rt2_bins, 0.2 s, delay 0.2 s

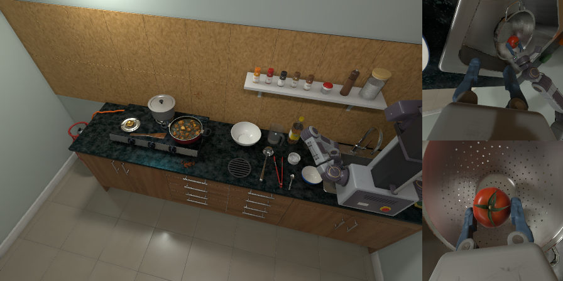R 360 -190 786, 38 27 -89, 57 -82 0, 59. L 295 58 985, 17 -46 -87, 30 -82 49, 40. Base. Camera -785 737 2336, 63 14 -77, 23 -97 1

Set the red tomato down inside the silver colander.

0 131 130 116 128 128 128 53 128 128 128 128 128 128 113 128 128 128
